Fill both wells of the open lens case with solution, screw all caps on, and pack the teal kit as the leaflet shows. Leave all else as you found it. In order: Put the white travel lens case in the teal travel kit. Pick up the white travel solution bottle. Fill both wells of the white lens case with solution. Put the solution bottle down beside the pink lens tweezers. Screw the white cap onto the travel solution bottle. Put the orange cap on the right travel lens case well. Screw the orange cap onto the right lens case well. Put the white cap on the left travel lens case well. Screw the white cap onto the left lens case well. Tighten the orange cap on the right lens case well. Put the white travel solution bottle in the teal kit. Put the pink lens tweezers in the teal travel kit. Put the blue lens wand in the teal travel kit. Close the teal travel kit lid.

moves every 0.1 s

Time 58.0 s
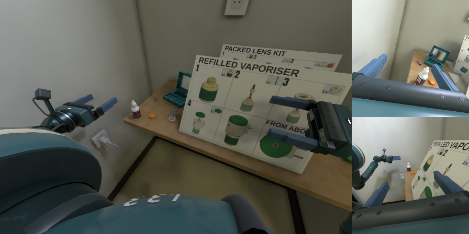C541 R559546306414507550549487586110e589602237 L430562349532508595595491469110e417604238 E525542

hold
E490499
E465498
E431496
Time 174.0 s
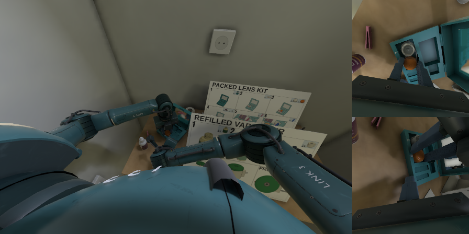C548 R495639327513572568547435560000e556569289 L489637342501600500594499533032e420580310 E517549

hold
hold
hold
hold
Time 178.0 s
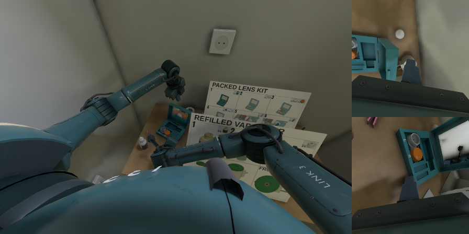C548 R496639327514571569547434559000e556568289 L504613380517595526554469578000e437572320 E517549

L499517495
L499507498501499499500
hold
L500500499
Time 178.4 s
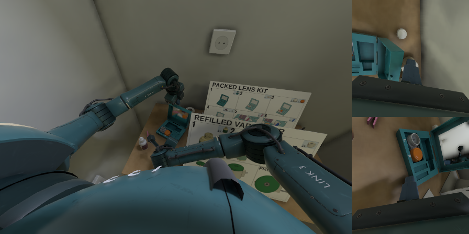C548 R496639328514571569547434559000e557568289 L504617379519594529551466579000e435575318 E517549

hold
L499499499
L495496493
L490493485
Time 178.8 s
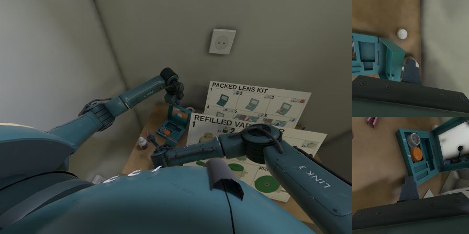C548 R496639327514571569547434559000e556568289 L503616377519594529551466579000e433575317 E517549

L487491479
L486492477
L486496476
L486499477
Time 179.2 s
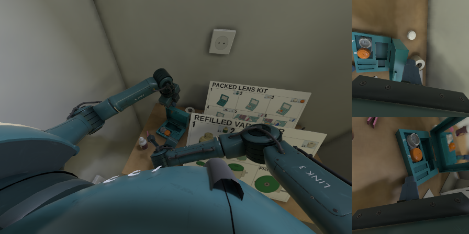C548 R496639328514571569547434559000e557569289 L498613368519594529551465579000e424576314 E517549

L489501482
L492501487
L496501493
hold
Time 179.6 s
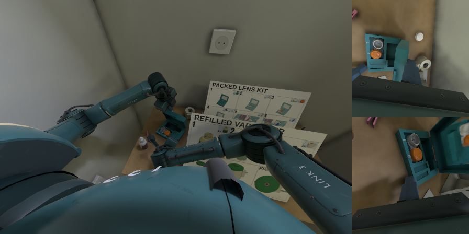C548 R496639328514571569547434559000e557569289 L494613362519594529551466579000e419577311 E517549

hold
hold
hold
hold
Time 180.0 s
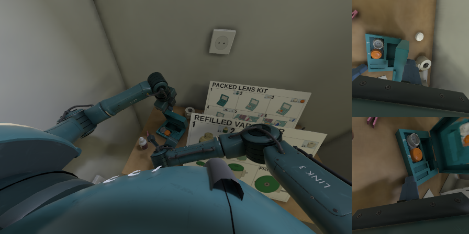C548 R496639328514571569547434559000e557569289 L494613362519594529551466579000e419577311 E517549

hold
hold
hold
hold
